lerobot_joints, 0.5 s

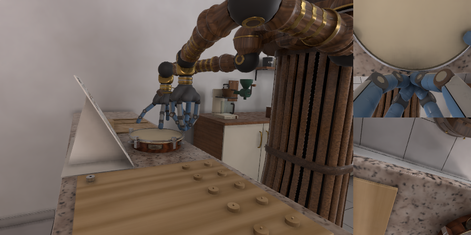R joints 77 88 -99 132 83 -83 -7, 497 -343 909, 2 3 -100, 46 89 4, 195, tips 0 -137 159, 138 0 162, 0 138 161, -138 0 162. L joints 10 97 -99 112 93 -78 -124, 490 -129 943, 0 0 -100, 71 -71 0, 1, tips 0 9 177, 10 -9 177, -6 -11 177, -13 2 177. Torso joints 281. Base. Camera 863 656 1121, -39 -91 -16, -92 39 3
{"right_j1.pos": 76.5, "right_j2.pos": 88.0, "right_j3.pos": -98.9, "right_j4.pos": 131.7, "right_j5.pos": 82.7, "right_j6.pos": -82.5, "right_j7.pos": -7.3, "right_grip.pos": 100, "right_thumb_x.pos": 0.0, "right_thumb_y.pos": -137.1, "right_thumb_z.pos": 158.9, "right_index_x.pos": 138.2, "right_index_y.pos": -0.1, "right_index_z.pos": 162.0, "right_middle_x.pos": 0.0, "right_middle_y.pos": 138.5, "right_middle_z.pos": 161.4, "right_ring_x.pos": -137.9, "right_ring_y.pos": 0.1, "right_ring_z.pos": 161.8, "left_j1.pos": 10.1, "left_j2.pos": 97.0, "left_j3.pos": -99.5, "left_j4.pos": 112.1, "left_j5.pos": 92.9, "left_j6.pos": -78.5, "left_j7.pos": -124.0, "left_grip.pos": 0, "left_thumb_x.pos": 0.0, "left_thumb_y.pos": 9.0, "left_thumb_z.pos": 177.1, "left_index_x.pos": 9.8, "left_index_y.pos": -9.3, "left_index_z.pos": 177.3, "left_middle_x.pos": -5.8, "left_middle_y.pos": -11.3, "left_middle_z.pos": 177.2, "left_ring_x.pos": -12.6, "left_ring_y.pos": 1.9, "left_ring_z.pos": 177.4, "t1.pos": 281.2, "forward.pos": 0.0, "left.pos": 0.0, "turn_left.pos": 0.0}

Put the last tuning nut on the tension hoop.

{"right_j1.pos": 75.0, "right_j2.pos": 88.6, "right_j3.pos": -99.5, "right_j4.pos": 131.4, "right_j5.pos": 82.6, "right_j6.pos": -83.8, "right_j7.pos": -6.0, "right_grip.pos": 100, "right_thumb_x.pos": 0.0, "right_thumb_y.pos": -137.7, "right_thumb_z.pos": 158.8, "right_index_x.pos": 138.5, "right_index_y.pos": -0.1, "right_index_z.pos": 161.7, "right_middle_x.pos": 0.2, "right_middle_y.pos": 132.6, "right_middle_z.pos": 165.8, "right_ring_x.pos": -138.5, "right_ring_y.pos": 0.1, "right_ring_z.pos": 162.2, "left_j1.pos": 10.0, "left_j2.pos": 97.0, "left_j3.pos": -99.3, "left_j4.pos": 112.1, "left_j5.pos": 93.0, "left_j6.pos": -78.7, "left_j7.pos": -124.3, "left_grip.pos": 14, "left_thumb_x.pos": 0.0, "left_thumb_y.pos": 23.3, "left_thumb_z.pos": 178.3, "left_index_x.pos": 23.6, "left_index_y.pos": -0.2, "left_index_z.pos": 178.6, "left_middle_x.pos": 0.1, "left_middle_y.pos": -23.3, "left_middle_z.pos": 178.7, "left_ring_x.pos": -23.6, "left_ring_y.pos": -0.2, "left_ring_z.pos": 178.4, "t1.pos": 281.2, "forward.pos": 0.1, "left.pos": 0.0, "turn_left.pos": 0.0}
